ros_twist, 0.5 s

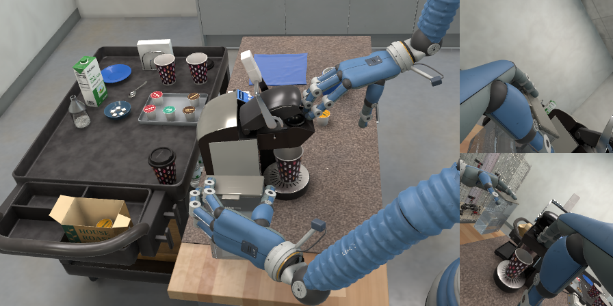R 680 -87 239, 42 12 -90, 83 33 44, 154, tips 26 -18 196, 38 170 197, 7 169 199, -22 168 194. L 923 257 271, 23 -96 -17, -96 -19 -23, 135, tips 25 9 198, 37 -139 201, 5 -165 199, -23 -161 193. Camera 707 1075 1156, 19 -72 -67, -98 -17 -10

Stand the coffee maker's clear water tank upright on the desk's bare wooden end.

right_twist: {linear: {x: 0.000, y: 0.001, z: 0.000}, angular: {x: 0.00, y: 0.00, z: 0.00}}
right_gripper: {position: 0.143}
right_thumb: {thumb_x: 0.000, thumb_y: 0.000, thumb_z: 0.000}
right_index: {index_x: -0.001, index_y: -0.013, index_z: 0.005}
right_middle: {middle_x: -0.001, middle_y: -0.003, middle_z: 0.001}
right_ring: {ring_x: 0.000, ring_y: 0.000, ring_z: 0.000}
left_twist: {linear: {x: -0.007, y: 0.060, z: -0.053}, angular: {x: 0.00, y: 0.01, z: -0.07}}
left_gripper: {position: 0.120}
left_thumb: {thumb_x: 0.000, thumb_y: 0.000, thumb_z: 0.000}
left_index: {index_x: 0.000, index_y: 0.000, index_z: 0.000}
left_middle: {middle_x: 0.001, middle_y: -0.003, middle_z: 0.000}
left_ring: {ring_x: 0.000, ring_y: -0.002, ring_z: 0.000}
